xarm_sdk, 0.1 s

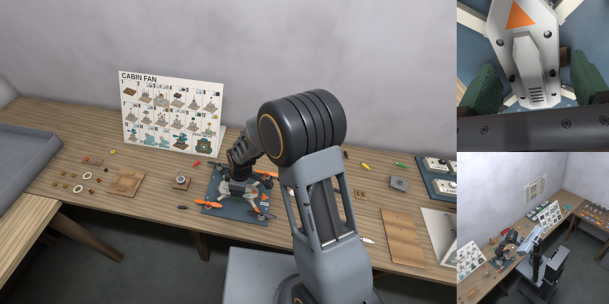R 403 195 38, 0 0 -100, -100 6 0, 78. Base. Head 8 52. Camera 15 177 747, 61 9 -79, 14 -99 0
arm.set_servo_cartesian([402.6, 194.9, 38.4, 179.9, -0.1, -93.4])
arm.set_gripper_position(707)
base.move(0.0, 0.0, 0.0)
head.move(8.1, 52.0)

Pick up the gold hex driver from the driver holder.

arm.set_servo_cartesian([411.4, 191.7, 68.4, 179.9, -0.1, -88.1])
arm.set_gripper_position(345)
